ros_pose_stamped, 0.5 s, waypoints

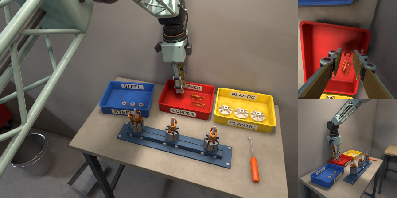R 949 -429 67, -4 -13 -99, 96 -29 0, 33. Base. Camera 212 -343 701, 72 6 -69, 3 -100 -6
pose: {position: {x: 0.9490, y: -0.4291, z: 0.0673}, orientation: {x: 0.802, y: 0.593, z: -0.055, w: 0.043}}
gripper: {position: 0.0329}
base: {forward: 0.0000, left: 0.0000, turn_left: 0.000}

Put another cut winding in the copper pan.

pose: {position: {x: 0.9408, y: -0.4237, z: 0.1031}, orientation: {x: 0.802, y: 0.593, z: -0.055, w: 0.042}}
gripper: {position: 0.0320}
base: {forward: 0.0000, left: 0.0002, turn_left: 0.000}
